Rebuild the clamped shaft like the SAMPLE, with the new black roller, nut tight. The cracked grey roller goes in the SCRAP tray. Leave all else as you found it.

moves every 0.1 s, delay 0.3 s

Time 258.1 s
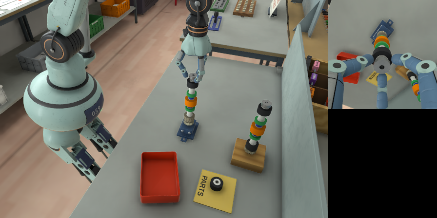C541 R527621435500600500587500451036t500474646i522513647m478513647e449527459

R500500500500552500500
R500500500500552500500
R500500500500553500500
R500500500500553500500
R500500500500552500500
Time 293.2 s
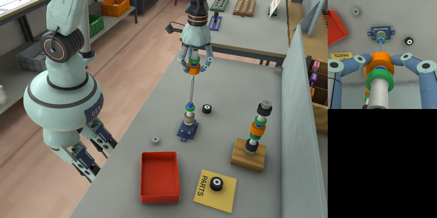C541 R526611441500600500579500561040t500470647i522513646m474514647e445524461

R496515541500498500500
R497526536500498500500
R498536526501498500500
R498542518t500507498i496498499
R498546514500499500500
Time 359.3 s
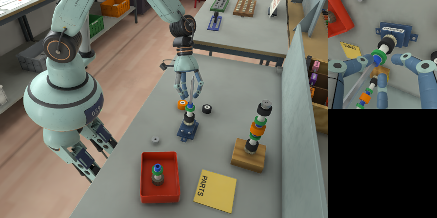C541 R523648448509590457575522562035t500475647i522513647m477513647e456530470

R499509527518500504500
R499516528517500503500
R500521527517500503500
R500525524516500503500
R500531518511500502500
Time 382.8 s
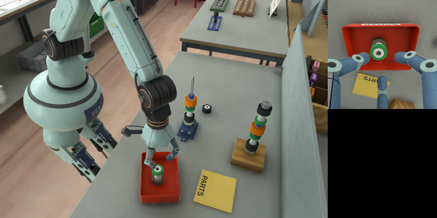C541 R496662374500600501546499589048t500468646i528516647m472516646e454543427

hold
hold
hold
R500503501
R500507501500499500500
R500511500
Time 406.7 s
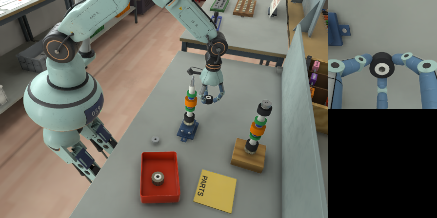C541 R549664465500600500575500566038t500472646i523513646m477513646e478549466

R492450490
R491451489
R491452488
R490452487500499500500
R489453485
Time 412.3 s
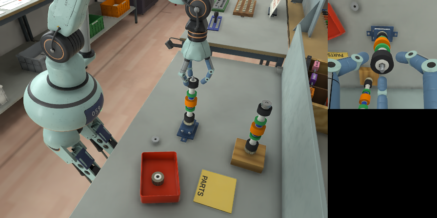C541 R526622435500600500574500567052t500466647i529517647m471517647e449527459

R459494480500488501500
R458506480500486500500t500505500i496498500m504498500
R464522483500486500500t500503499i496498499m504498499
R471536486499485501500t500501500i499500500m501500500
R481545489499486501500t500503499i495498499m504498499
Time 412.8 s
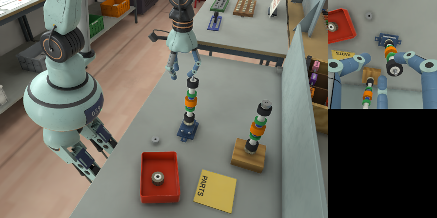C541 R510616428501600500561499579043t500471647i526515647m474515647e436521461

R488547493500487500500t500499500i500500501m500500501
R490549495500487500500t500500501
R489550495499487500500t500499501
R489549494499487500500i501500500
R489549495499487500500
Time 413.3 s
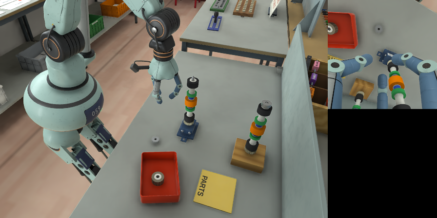C541 R499639422500600501538499592039t500472646i524514647m476514647e440523457

R491548496500488500500
R492546496500489500500
R495542497
R497534498499498500500
R498523499
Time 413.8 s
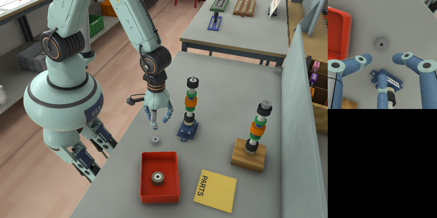C541 R494666420500600501515499599040t500472647i524514647m476514647e452532447

R499514500
hold
hold
R501500500
hold
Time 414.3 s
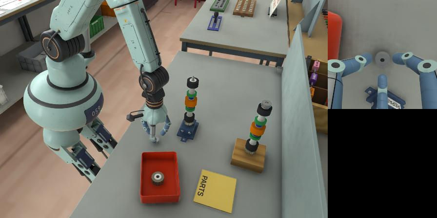C541 R493678419500600500514500599040t500472647i524514647m476514647e459538443

hold
R500503500500499500500
R500506500500498500500
R500510500500497500500
R500512500500496500500
R500511500500496500500
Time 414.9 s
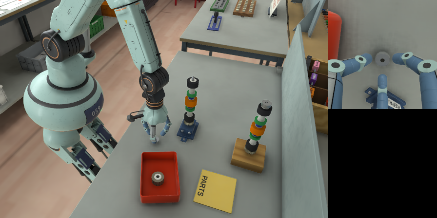C541 R493679419500600500513500599040t500472647i524514647m476514647e460539442

R501507500
R500504500500499500500
hold
hold
Rt500505500i495497500m505497500
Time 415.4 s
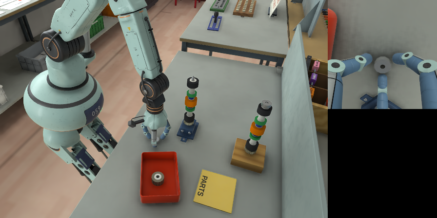C541 R493684419500600500507500600040t500472647i524514647m476514647e463542440

hold
Rt500506500m505497500
Rt500505500i495497500m506497500
Rt500502499i497499499m503498499
Rt500504499i494497498m506496498
hold
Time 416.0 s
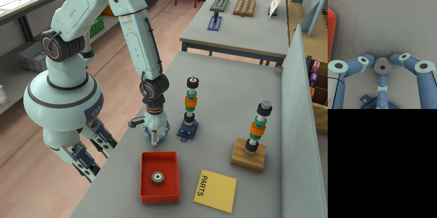C541 R493684419500600500507500600029t500477647i520511647m480512647e463542440

Rt500504499
hold
hold
R500495500
R500489501
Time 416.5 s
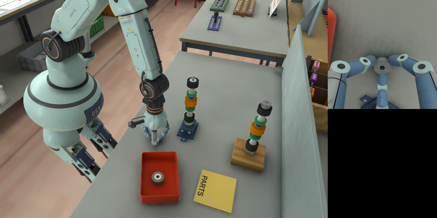C541 R493684419500600500507500600025t500479647i518510647m482510647e463542440

R500479501
R500469500
R500459500
R500453501
R503452502500496500500
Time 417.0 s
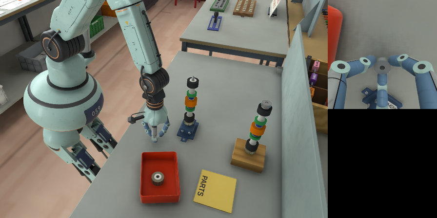C541 R493675419500600500507500600025t500479647i518510647m482510647e457536444

R505457502501492500500
R506461503501487500500
R508462504500483500500
R509463505500481501500
R510464504500481501500
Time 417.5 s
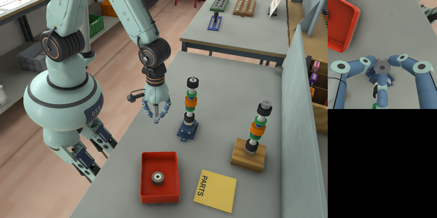C541 R495650420500600500495500600025t500479647i518510647m482510647e443525453

R510463505500481500500
R510463505500482500500
R510464505500481500500i496497499m505498498
R511466506500481500500
R514471507500482500500
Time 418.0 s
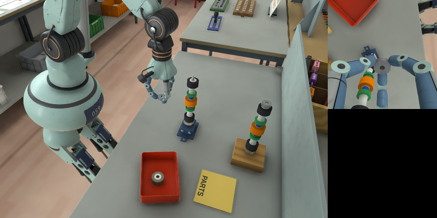C541 R500630423500600500460500592025t500479647i518510647m482510647e435521459

R519476508501481500500
R523483511501481500500
R527489513500481500500
R531494515500481500500
R532499516500482500500
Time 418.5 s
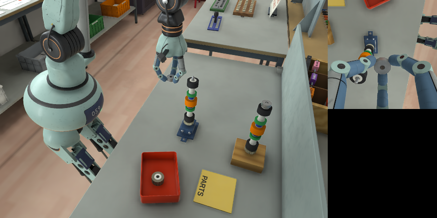C541 R509615427500600500430500571025t500479647i518510647m483510647e435521461

R529503514500484500500
R523506510500487500500
R514509506500493499500
R506509502
R501505500
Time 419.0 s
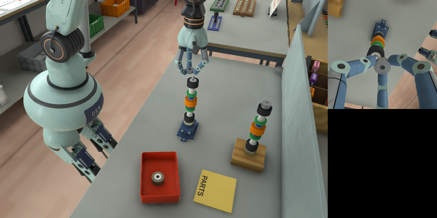C541 R525615435499600500411499546025t500479647i518510647m483510647e446525460

R500502500
hold
hold
hold
Ri495497497m503497498
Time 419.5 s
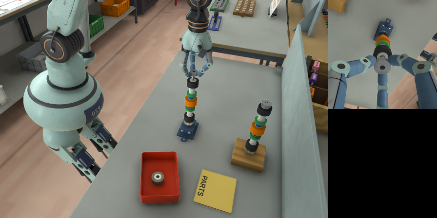C541 R527617435500600500410500544025t500479647i518510647m483510647e447526460

R499501500
R499503500
R500504500
R500504500
R500504500
R500504500
R500505500
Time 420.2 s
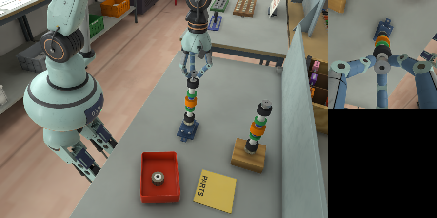C541 R526619435500600500410500544025t500479647i518509646m482510647e448526460

R500505500
R500504500
R500500500
hold
hold
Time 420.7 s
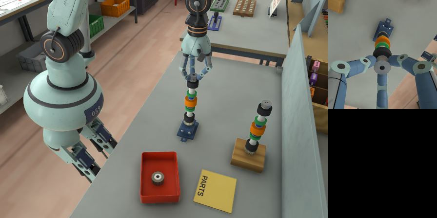C541 R526621435500600500410500544025t500479647i518510646m482510646e448526459

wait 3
R500500500501521500500
R500500500501543500500t500507497i492495497m508496497
R500500500500551500500t500511495i488493494m512493494
R500500500500552501500t500512495i486492494m514492494
R500500500501552500500
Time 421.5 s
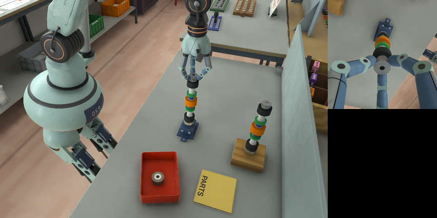C541 R526621435500600500422500563025t500479647i518509646m482510646e448526459

R500500500500552500500m513492494
R500500500500553500500i486493493
R500500500501551500500m513491493
R500500500501552500500
R500500500500551500500
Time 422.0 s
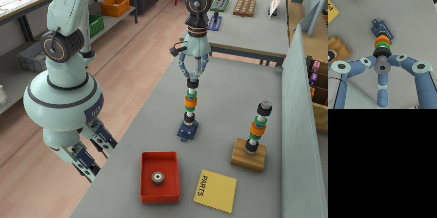C541 R526621435500600500510500600023t500480646i518509646m483510647e448527459

R500500500500552500500
R500500500500551500500
R500500500501551500500
R500500500501552500500
R500500500500552500500
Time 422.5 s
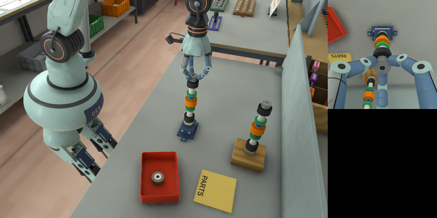C541 R526621435500600500588500547023t500480646i517509646m483510647e448527459

R500500500500552500500
R500500500500552500500
R500500500501553500500
R500500500501552500500
R500500500500552500500
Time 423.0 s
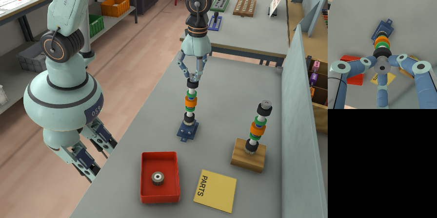C541 R526621435500600500588500452023t500480646i517509646m483510647e449527459

R500499500500551500500
R500499500500551500500
R500500500500553500500
R500500500500552500500
R500499500500552499500
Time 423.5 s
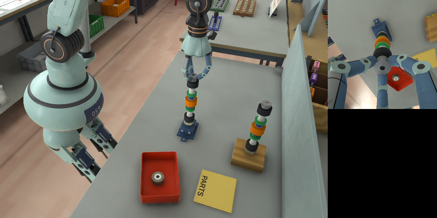C541 R526621435500600500508500400023t500480646i517509646m483510647e449527459

R500499500500551499500
R500499500500551500500
R500500500501551500500
R500500500500552500500
R500499500500549500500t500508496i489495495m509493495
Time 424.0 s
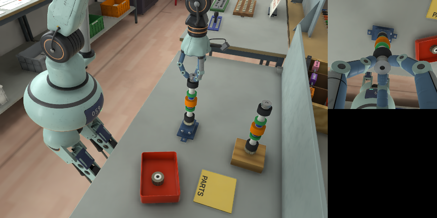C541 R526621435500600500421500438023t500480646i517509646m483510647e448527459

R500499500500532500500t500503499i496498499m503498499
R500500500500514500500t500499500i501500500m499501500
Rt500497500i503501500m498502500
R500500500t500495500i504502500m496502500
hold
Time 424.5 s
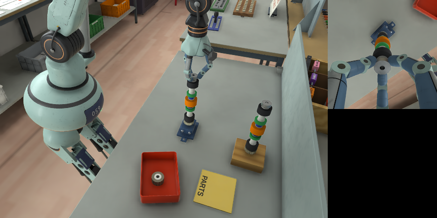C541 R526621435500600500401500512025t500480646i518509647m482510647e448527459

Rt500498500i502502500m497501500
R500500500500497500500t500499500
R500500500500478500500
R500500500500458500500
R500500500500451500500
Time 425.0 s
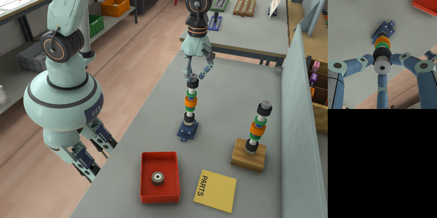C541 R526621435500600500401500513034t500475647i522512647m479513647e448527459

R500500500500448500500i500501500
R500500500500448500500
R500500500500449500500
R500500500500448500500
R500499500499449500500
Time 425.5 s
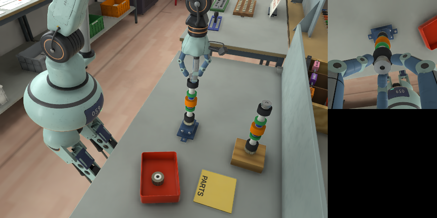C541 R526621435500600500423500437035t500474647i522512647m478513647e448527459

R500499500499449500500
R500500500500448500500
R500500500500448500500
R500500500500447500500
R500500500500448500500
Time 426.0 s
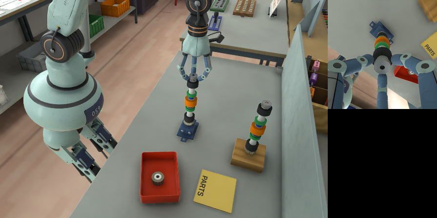C541 R526621435500600500510500400035t500474647i522513647m478513647e448527459

R500500500500449500500
R500500500500448500500
R500500500499448500500
R500500500499448500500
R500500500500448500500
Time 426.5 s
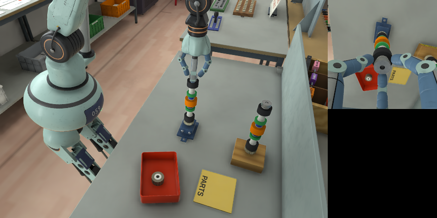C541 R526621435500600500589500454035t500474647i522513647m478513647e448526459

R500500500500449500500
R500500500499449500500
R500500500499448500500
R500500500500448501500
R500500500500448501500
